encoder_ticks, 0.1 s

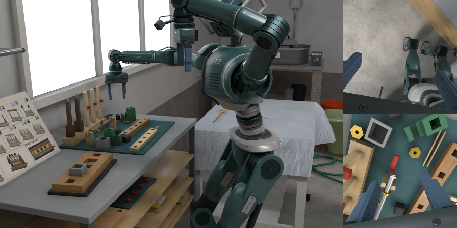R joints 88 65 -83 77 -92 95 94, 496 -457 161, 0 0 -100, -99 -14 0, 60. L joints -5 124 44 110 -44 107 -137, 299 297 419, 0 0 -100, 0 -100 0, 110. Torso joints 410. Base. Camera 567 1598 613, -16 -95 -26, -98 17 -2
3052,2785,1102,2926,1004,3129,3121,60,1987,3457,2549,3300,1553,3262,485,110,410,0,0,2048

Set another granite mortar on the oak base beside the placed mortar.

3061,2752,1110,2813,991,3140,3250,60,1987,3457,2549,3300,1553,3262,485,110,410,0,0,2048
